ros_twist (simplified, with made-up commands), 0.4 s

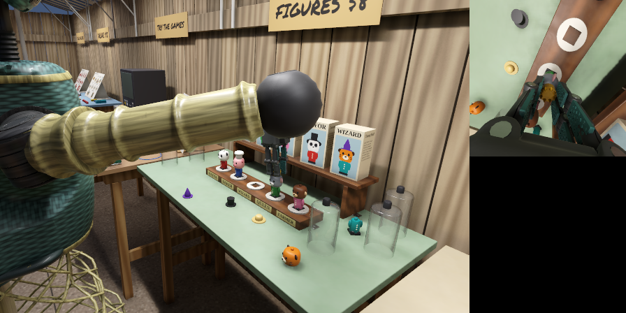R 742 -207 135, 2 -14 -99, 97 24 -1, 26. Base. Camera 94 -955 505, 51 80 -32, 85 -53 2

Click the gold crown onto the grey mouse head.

twist: {linear: {x: 0.001, y: -0.001, z: -0.001}, angular: {x: 0.00, y: -0.01, z: 0.00}}
gripper: {position: 0.049}
cmd_vel: {linear: {x: 0.000, y: 0.000}, angular: {z: 0.000}}
